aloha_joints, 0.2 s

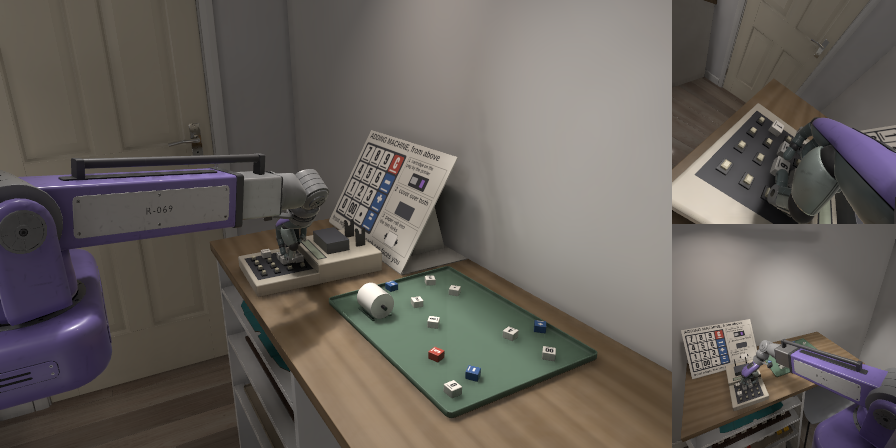R joints -18 81 75 38 -72 -75, 551 291 47, -7 2 -100, 8 100 2, 0, tips 17 32 104, 19 62 105, 7 32 69, -8 28 65, -18 32 57. Torso joints 695. Base. Camera 163 -818 558, 40 85 -34, 90 -44 -4
[-0.322, 1.408, 0.075, 0.668, -1.251, -1.308, 0.00, 0.017, 0.032, 0.104, 0.019, 0.062, 0.105, 0.007, 0.032, 0.069, -0.008, 0.028, 0.065, -0.018, 0.032, 0.057, 0.695, 0.000, 0.000, 0.000]

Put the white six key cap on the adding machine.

[-0.323, 1.416, 0.074, 0.662, -1.255, -1.302, 0.04, 0.017, 0.030, 0.104, 0.018, 0.065, 0.105, 0.007, 0.032, 0.072, -0.009, 0.028, 0.066, -0.017, 0.032, 0.057, 0.695, 0.000, 0.000, 0.000]
